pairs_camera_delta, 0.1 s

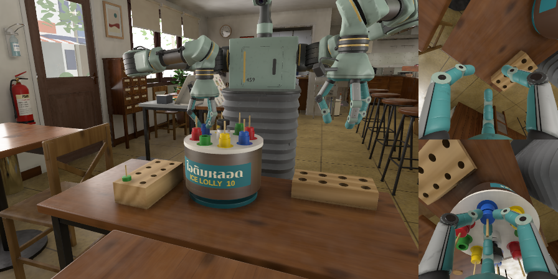R -13 -53 933, 1 97 25, 100 -3 9, 21, tips 0 -19 145, 15 9 145, -16 8 145. L 318 -47 644, 1 97 26, -78 -15 61, 56, tips 0 36 147, 31 -18 147, -31 -18 147. Base. Camera 1129, -1 -97 -25

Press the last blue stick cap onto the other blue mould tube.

R: position x=+0 y=-2 z=-1 rotation rx=+0.1 ry=+0.0 rz=-0.1 grip=-14 thumb thumb_x=+0 thumb_y=+1 thumb_z=+0 index index_x=+0 index_y=-1 index_z=+0 middle middle_x=+1 middle_y=+0 middle_z=+0 | L: position x=+0 y=+0 z=+0 thumb thumb_x=+0 thumb_y=+0 thumb_z=+0 index index_x=+0 index_y=+0 index_z=+0 middle middle_x=+0 middle_y=+0 middle_z=+0 | base forward=+0 left=+0 turn_left=+0.0
